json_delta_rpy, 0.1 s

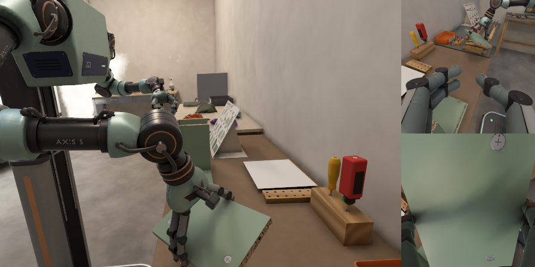R 445 -420 147, 32 22 -92, -71 -60 -38, 126, tips 0 -83 141, 12 80 142, -12 80 142. L 341 120 319, 29 -88 -37, -95 -31 -1, 22, tips 0 20 145, 12 -18 147, -12 -19 147. Base. Camera 415 -840 458, 6 97 -25, 100 -7 -4

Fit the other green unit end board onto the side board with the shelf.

{"right": {"position": {"x": 0.4, "y": 13.9, "z": 0.3}, "rotation": {"roll": 0.5, "pitch": -2.2, "yaw": 3.2}}, "left": {"grip": 0.18}}
